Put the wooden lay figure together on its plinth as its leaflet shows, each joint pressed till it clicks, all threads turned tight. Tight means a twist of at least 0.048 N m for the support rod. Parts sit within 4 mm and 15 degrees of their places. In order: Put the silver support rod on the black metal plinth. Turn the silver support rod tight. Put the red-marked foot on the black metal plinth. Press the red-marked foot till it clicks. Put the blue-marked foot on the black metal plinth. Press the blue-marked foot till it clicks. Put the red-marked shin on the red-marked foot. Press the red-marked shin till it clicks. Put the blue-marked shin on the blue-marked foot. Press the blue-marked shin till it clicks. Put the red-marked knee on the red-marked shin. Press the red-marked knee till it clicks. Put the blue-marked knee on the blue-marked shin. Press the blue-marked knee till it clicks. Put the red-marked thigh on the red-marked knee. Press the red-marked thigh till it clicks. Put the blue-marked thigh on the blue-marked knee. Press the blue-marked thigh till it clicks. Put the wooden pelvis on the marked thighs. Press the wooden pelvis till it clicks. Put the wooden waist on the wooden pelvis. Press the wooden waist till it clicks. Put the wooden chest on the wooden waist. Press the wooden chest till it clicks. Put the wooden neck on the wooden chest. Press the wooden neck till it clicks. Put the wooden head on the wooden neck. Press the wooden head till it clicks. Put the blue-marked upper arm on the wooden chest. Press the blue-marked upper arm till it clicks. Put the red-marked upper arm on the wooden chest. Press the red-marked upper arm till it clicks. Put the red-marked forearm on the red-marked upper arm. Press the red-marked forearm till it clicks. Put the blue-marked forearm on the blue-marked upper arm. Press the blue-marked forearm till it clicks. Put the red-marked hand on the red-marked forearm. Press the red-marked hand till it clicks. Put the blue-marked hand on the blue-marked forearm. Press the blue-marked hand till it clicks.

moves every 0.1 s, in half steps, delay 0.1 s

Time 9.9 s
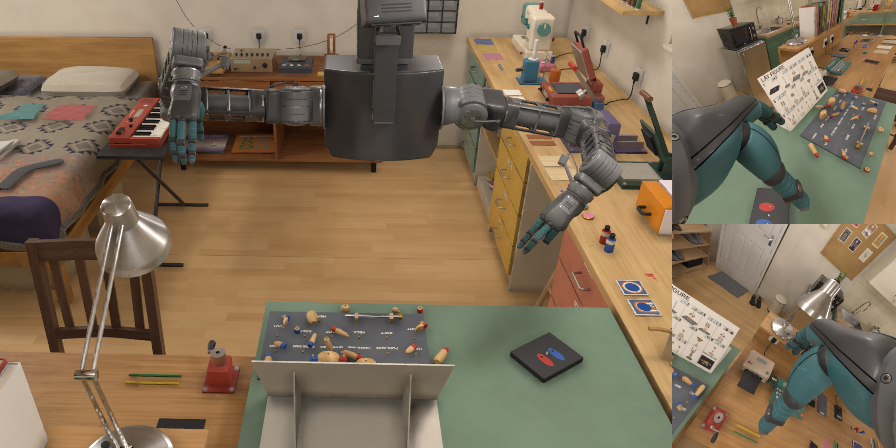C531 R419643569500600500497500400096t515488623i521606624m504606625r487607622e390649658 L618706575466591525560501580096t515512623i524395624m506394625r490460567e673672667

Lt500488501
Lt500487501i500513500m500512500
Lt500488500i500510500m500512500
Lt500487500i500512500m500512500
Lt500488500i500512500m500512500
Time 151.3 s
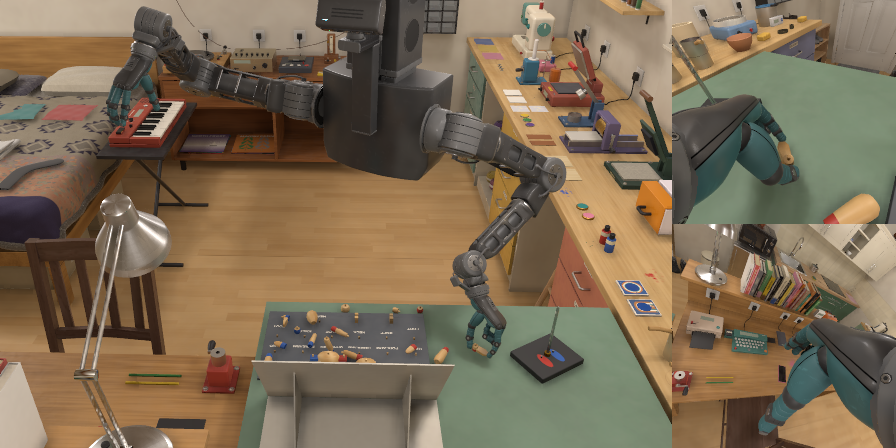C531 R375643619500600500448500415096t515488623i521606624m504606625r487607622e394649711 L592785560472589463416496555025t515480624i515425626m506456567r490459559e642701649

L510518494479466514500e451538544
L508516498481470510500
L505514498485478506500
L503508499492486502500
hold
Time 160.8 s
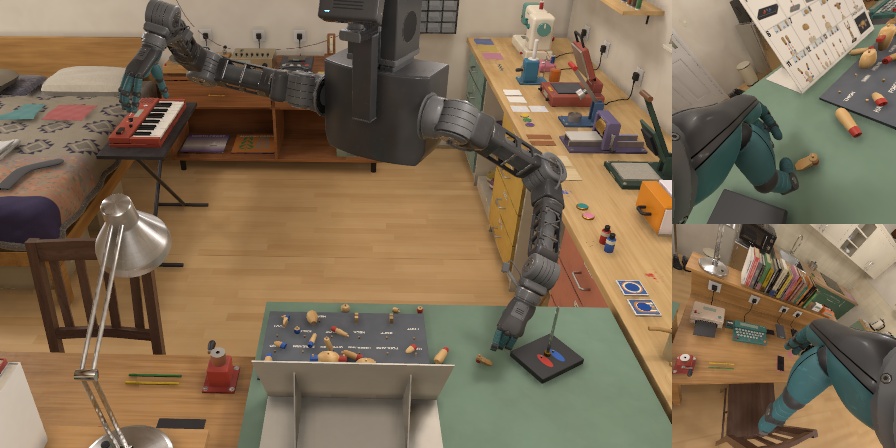C531 R375643641500600500448500415096t515488623i521606624m504606625r487607622e395649733 L600776556478597511547500588017t516476606i517431607m506457574r490460566e647703653

hold
hold
hold
L500502500
L500510500
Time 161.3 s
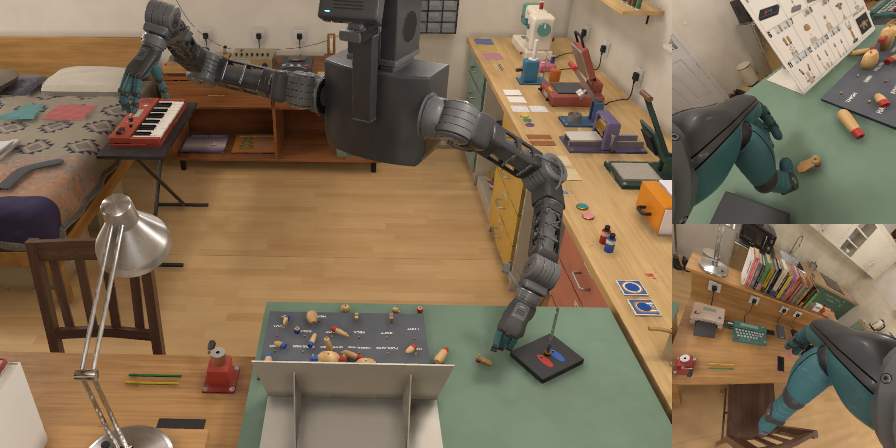C531 R376643640500600500448500415096t515488623i521606624m504606625r487607622e395649732 L600776555478597511547500588017t516476606i517431607m506457574r490460566e647703652

L500524500501500503500
L499542502
L497556501
L497550501
L500536500
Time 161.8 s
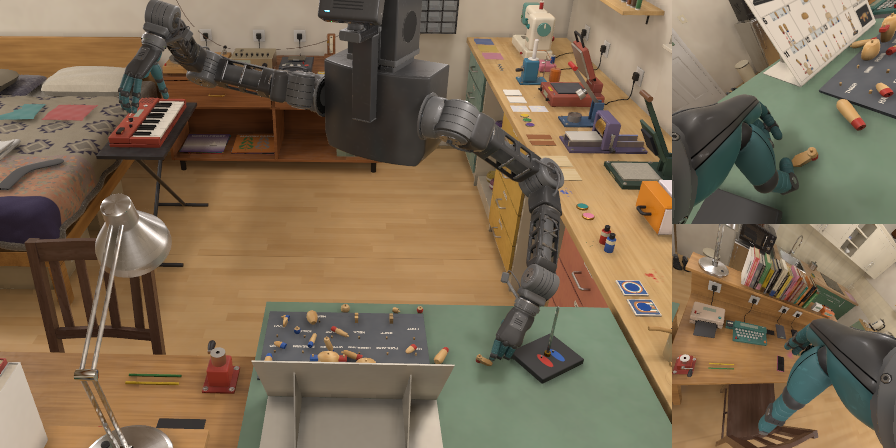C531 R376643640500600500448500415096t515488623i521606624m504606625r487607622e395649732 L600786556476596512547501588017t516476606i517431607m506457574r490460566e644707651

L502518501
hold
hold
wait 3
L499500497
hold
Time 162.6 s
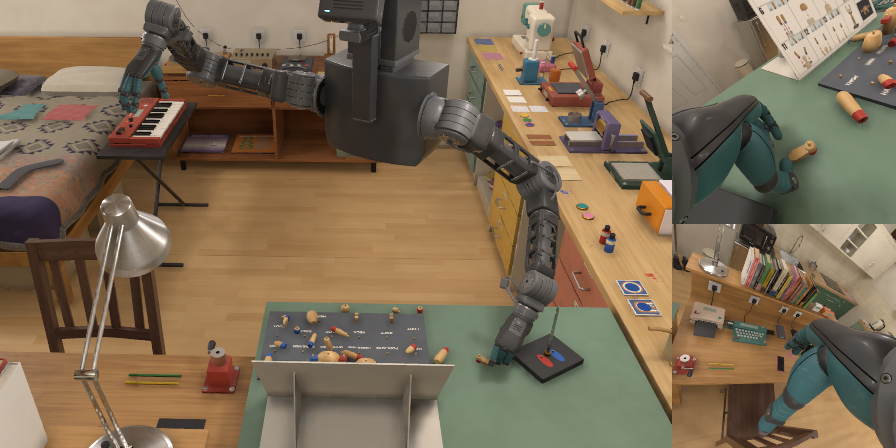C531 R376643640500600500448500415096t515488623i521606624m504606625r487607622e395649732 L600788556477597512547501588017t516476606i517431607m506457574r490460566e643708650

hold
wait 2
L497502501
L494506503
L493510505
L493512505
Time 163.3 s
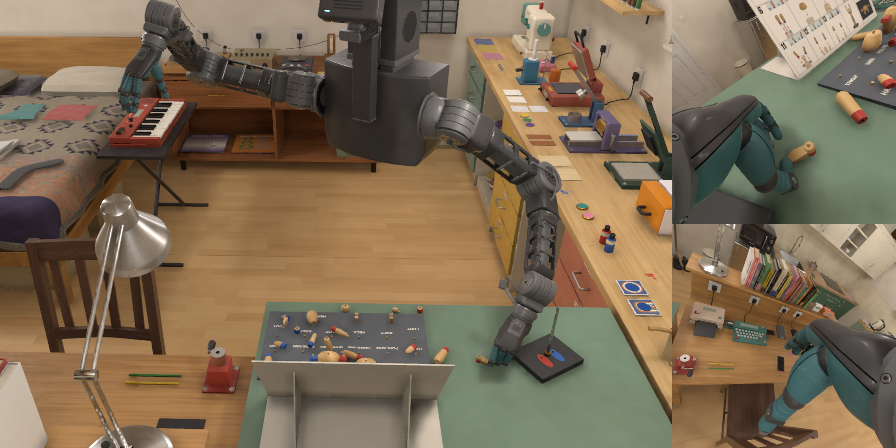C531 R376643640500600500448500415096t515488623i521606624m504606625r487607622e395649732 L599789556477597512547501588017t516476606i517431607m506457574r490460566e643708650

L495510504
L494510503
L495510504498500499500
L494510503
L495510504
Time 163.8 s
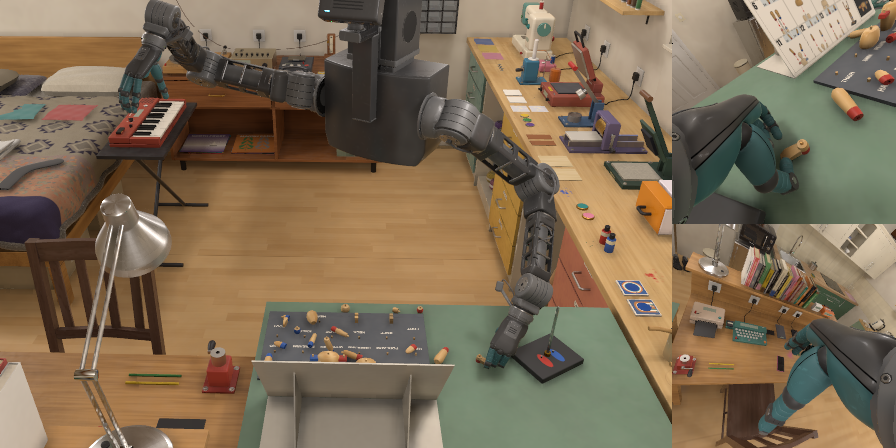C531 R376643640500600500448500415096t515488623i521606624m504606625r487607622e395649732 L597792557477597511547501588017t516476606i517431607m506457574r490460566e642710651

L494510503
L494510503
L494510503
L495510504
L496510503
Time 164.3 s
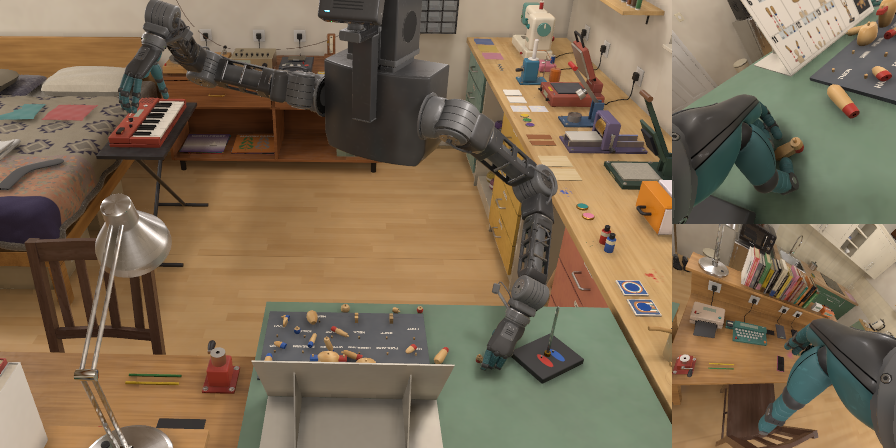C531 R376643640500600500448500415096t515488623i521606624m504606625r487607622e395649732 L596795558477597511547501588017t516476606i517431607m506457574r490460566e641711651

L497512501
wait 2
L500500500
hold
Lt500500501
hold
Lt500499501
hold
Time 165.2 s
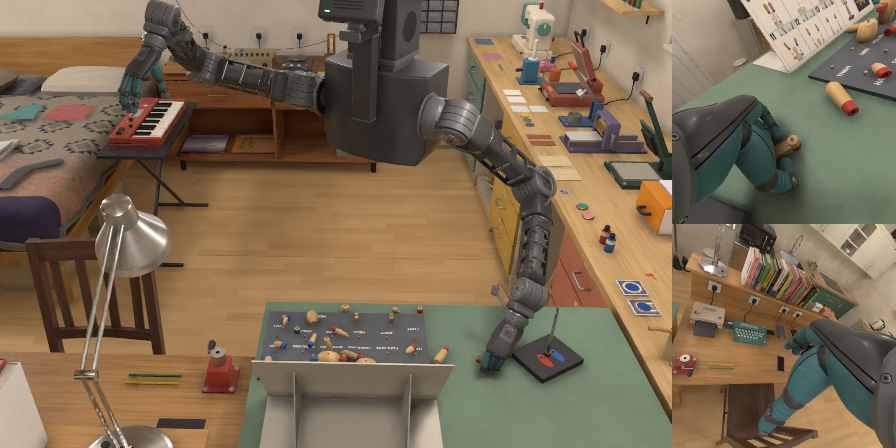C531 R376643640500600500448500415096t515488623i521606624m504606625r487607622e395649732 L596796558477597511547501588017t517476607i517431607m506457574r490460566e640711651

Lt500495500i500504500
hold
Li500505501
Li500505500
Lt500498500i500505500
Lt500503500i501505500
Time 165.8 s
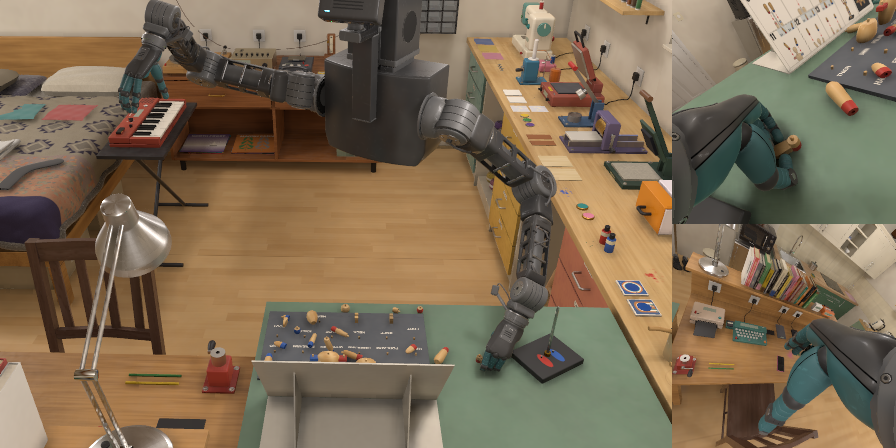C531 R376643640500600500448500415096t515488623i521606624m504606625r487607622e395649732 L596796558477597511547501588009t517471606i518437608m506457574r490460566e640711651

Li501505500
Li501505500
Li500505500
Li500505500
Li500505500
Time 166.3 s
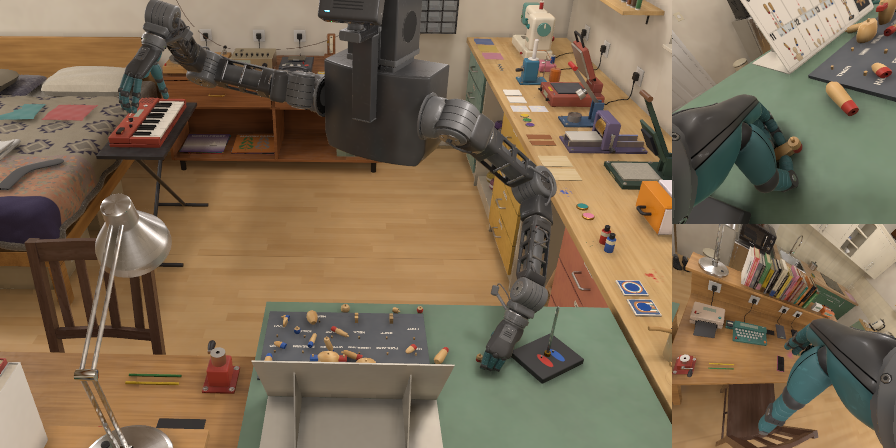C531 R376643640500600500448500415096t515488623i521606624m504606625r487607622e395649732 L596796558477597511547501588009t517474606i518444608m506457574r490460566e640711651

Lt500499500i500501499
Lt500496499i500502498m500500498r500500498
Li501502498m500500497r500500497
L500498500t501496499i501504498
L500492500t500497499m500500497r500500497
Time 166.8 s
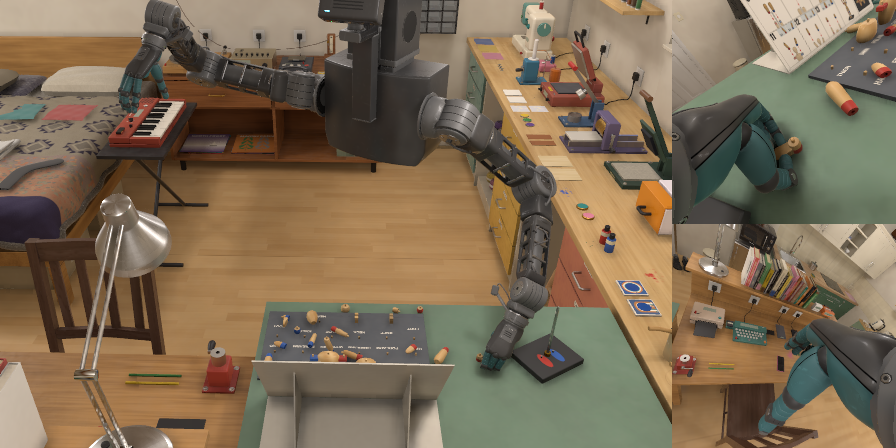C531 R376643640500600500448500415096t515488623i521606624m504606625r487607622e395649732 L596796558477597511547501588006t517472606i519444608m506457572r490459564e641711651

L500482500m500500497r500500497
L500468500m500500497
L500464500m500500497r500500497
L500464500
L499476502500500500500m500500497r500499497
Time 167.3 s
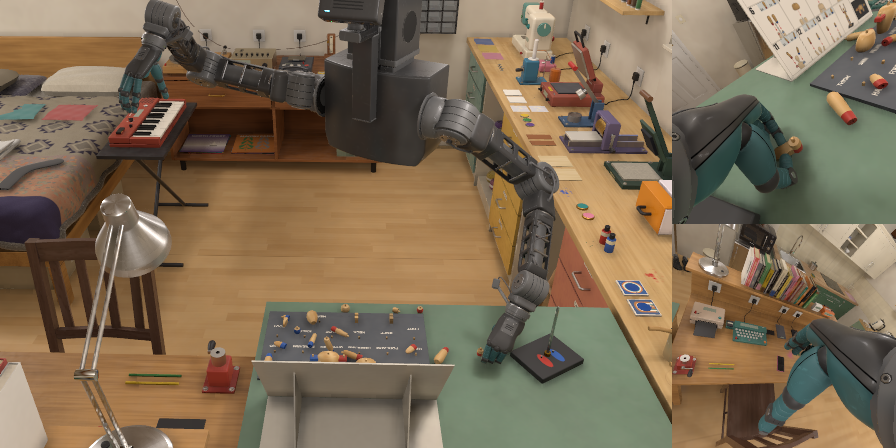C531 R376643640500600500448500415096t515488623i521606624m504606625r487607622e395649732 L596789558477597511547501588006t517471607i519444609m506457567r490459559e643708652

L500488500
hold
Lm500499499r500499499
hold
L500496500
L504480497500506500500
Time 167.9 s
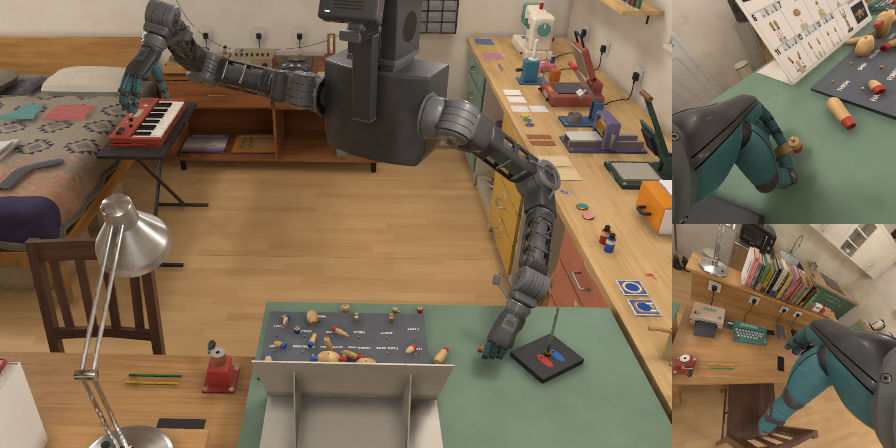C531 R376643640500600500448500415096t515488623i521606624m504606625r487607622e395649732 L596787558477597511547501588007t517471607i519444609m506456565r490458557e643708653

L512460491500516500500
L535442473500526500500
L555438457500536500500
L580462448500540500500
L596494449500542500500
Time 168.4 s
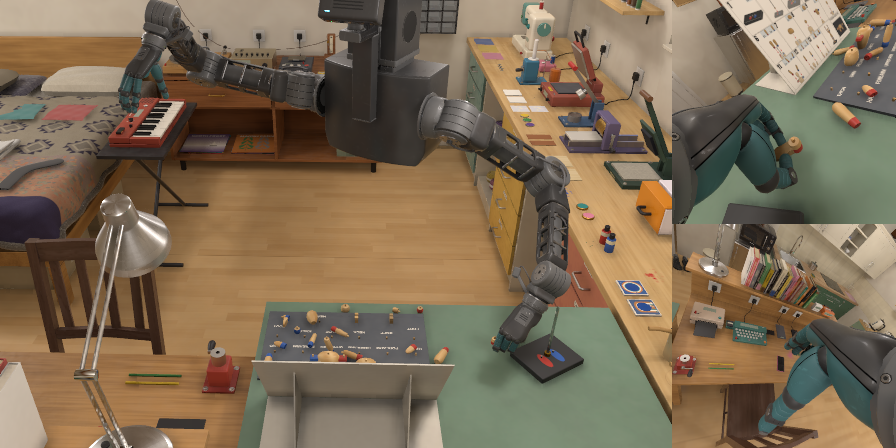C531 R376643640500600500448500415096t515488623i521606624m504606625r487607622e395649732 L606775551481597515566501575007t517471607i519444609m506456565r490458557e647702643

L604526468500542500500
L603542490498540499500
L589550516498536499500
L571544534500532500500
L547532535500524500500
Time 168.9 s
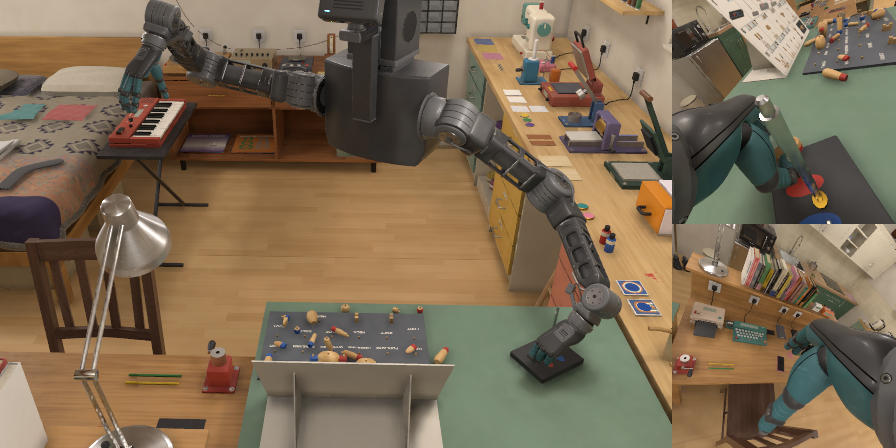C531 R376643640500600500448500415096t515488623i521606624m504606625r487607622e395649732 L630784550486597520587502549007t517471607i519444609m506456565r490458557e644704629

L529520527501516498500
L513510514
hold
hold
hold
hold
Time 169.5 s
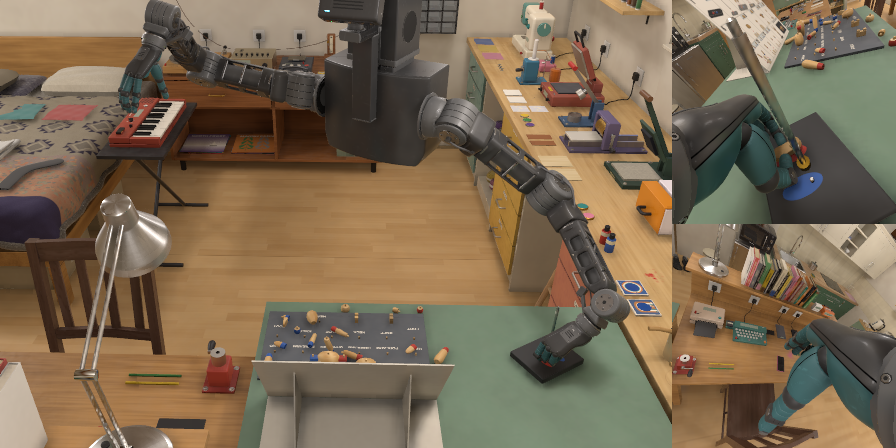C531 R376643640500600500448500415096t515488623i521606624m504606625r487607622e395649732 L634787553488597521590502543007t517471607i519444609m506456565r490458557e644705628

L500504500499498497500
L498506499498498495500
L498510499
L499512497
L500512500
L500510500
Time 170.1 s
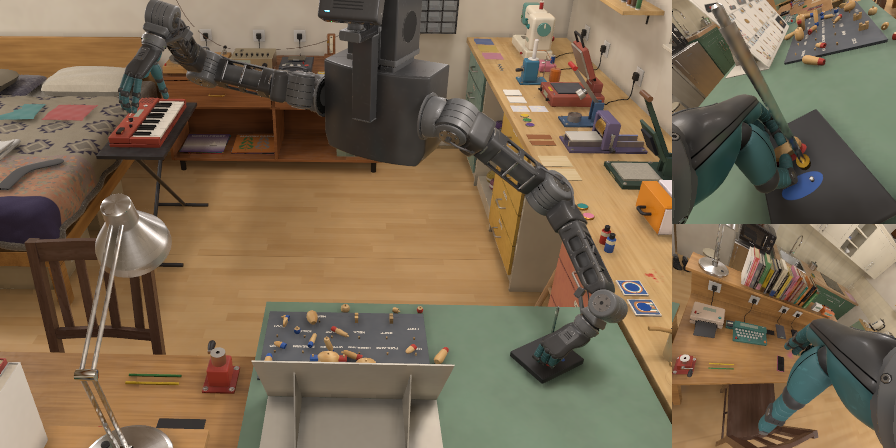C531 R376643640500600500448500415096t515488623i521606624m504606625r487607622e395649732 L634789553490597521590500544007t517471607i519444609m506456565r490458557e643705628

L500506500
L500504500
hold
hold
hold
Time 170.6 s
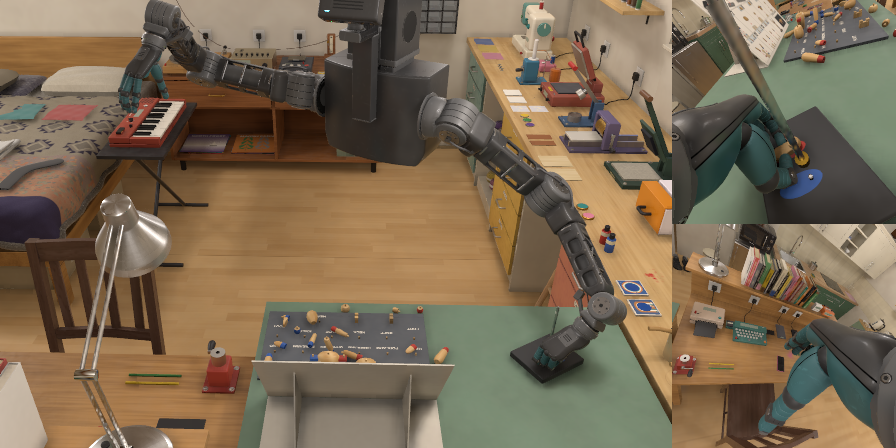C531 R376643640500600500448500415096t515488623i521606624m504606625r487607622e395649732 L634790553490597521590500544007t517471607i519444609m506456565r490458557e643706628

Lt500499499i500503499
Lt501500500i500501500
Lt500502500i500498500
Lt499505500i500495499
Lt499507501i499489499m500500502r500501502
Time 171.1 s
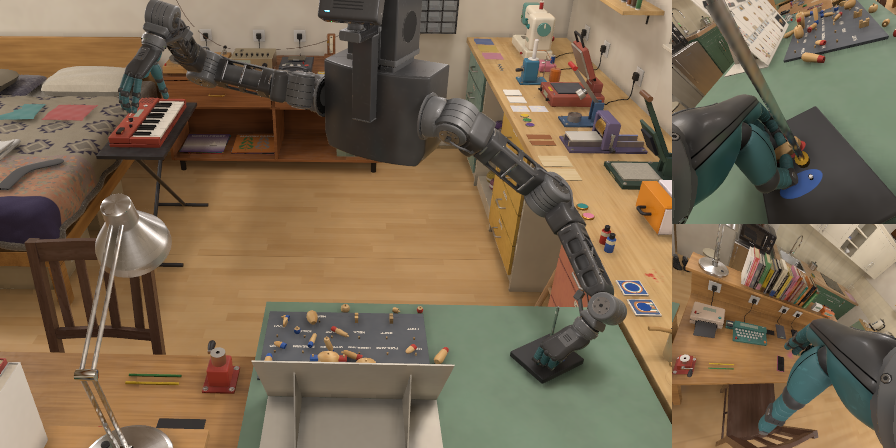C531 R376643640500600500448500415096t515488623i521606624m504606625r487607622e395649732 L634790553490597521590500544010t518473607i519442609m506456565r490458557e643706628

Lt499504500i499491499m500501505r500501505
Lt500498500i499495500m500500506r500501505
Lt500495499m500500506r500501506
Lm500500505
Lr500501503
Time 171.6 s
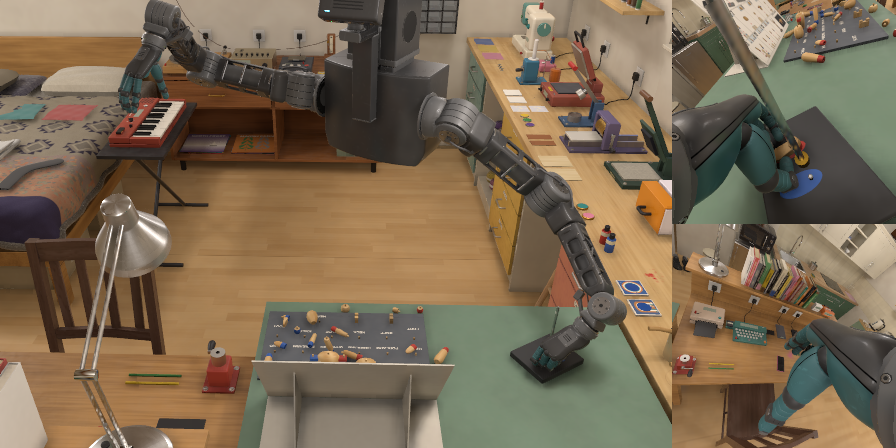C531 R376643640500600500448500415096t515488623i521606624m504606625r487607622e395649732 L634791553490597521590500544014t517474606i517433608m506456572r490460564e643706628

L501490498r500500502
L503474495
L504458493e517476507
L503454495
L503464495
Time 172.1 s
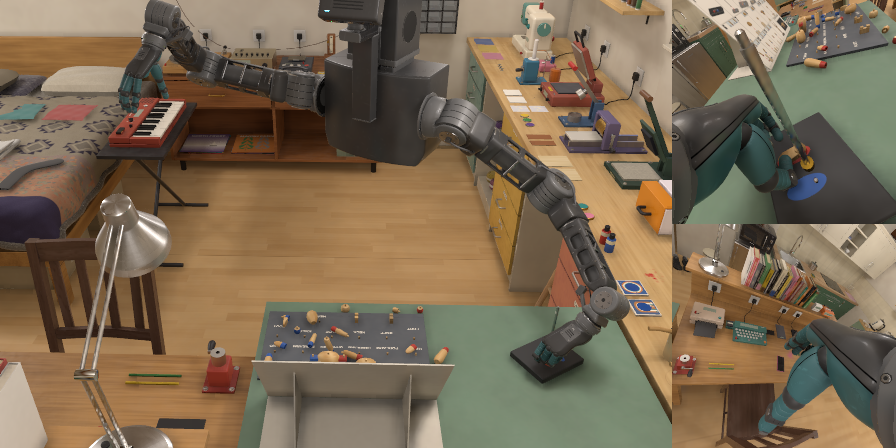C531 R376643640500600500448500415096t515488623i521606624m504606625r487607622e395649733 L634784552490597520590500544013t517473606i517433608m506456574r490460566e646702629

L501482498
hold
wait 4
Lt501502504i499497505
Lt501512514i497485515
Lt500527518i497470516
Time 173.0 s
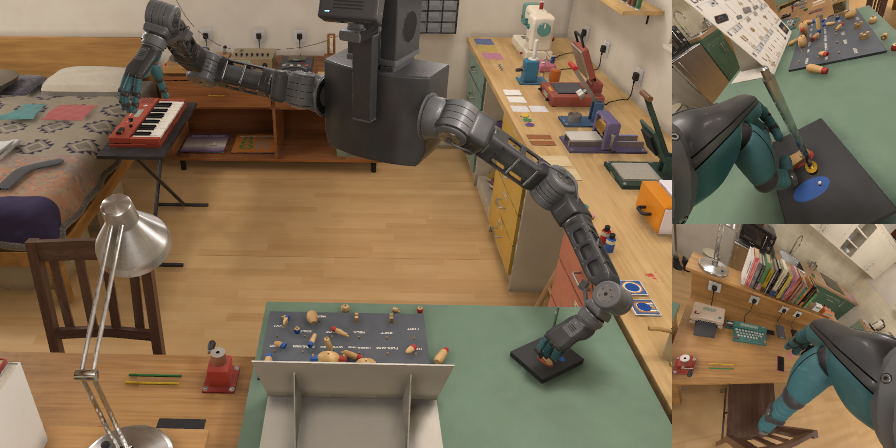C531 R376643640500600500448500415096t515488623i521606624m504606625r487607622e395649733 L634781552490597521590500544015t517474608i517431611m506456574r490460566e646701629

Lt498534513i499466509
Lt499527504i501478501
Lt498514499i501490498
Lt499506498
Lt499503499
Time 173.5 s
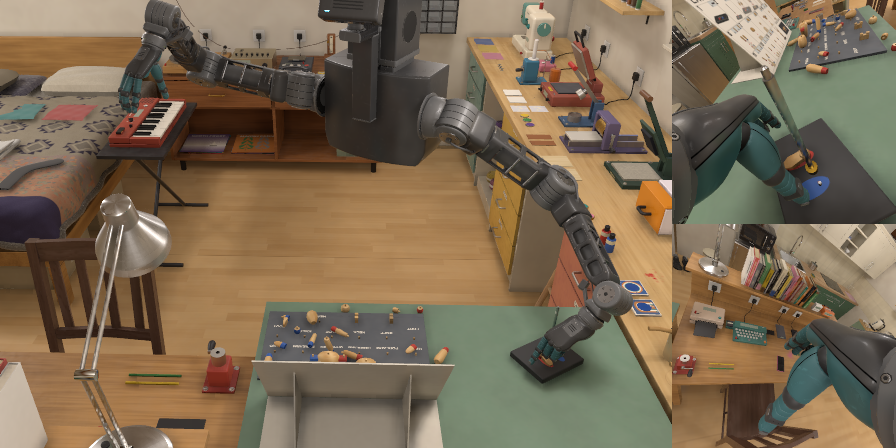C531 R376643640500600500448500415096t515488623i521606624m504606625r487607622e395649733 L634781552490597521590500544068t516510624i515397625m506456574r490460566e646701629

Li500497499
hold
hold
L500496500501506498500t500491502i500505501
L502492501502512496500t500484501i500512501
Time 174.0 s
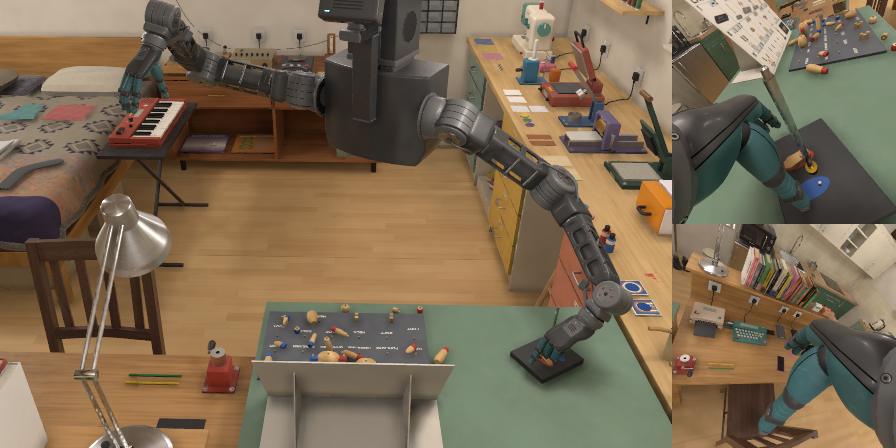C531 R376643640500600500448500415096t515488623i521606624m504606625r487607622e395649732 L634781552490597521590500544071t515512623i515396624m506456574r490460566e647701629

L506486501503524495500t500485501i500512501
L510482503504532493500t500495500i500508499
L512480504504538493500t500497500i500501499
L514482508505540491500t500496500i500501500
L519486508503540490500t500490500i500505501m500500498r500500498
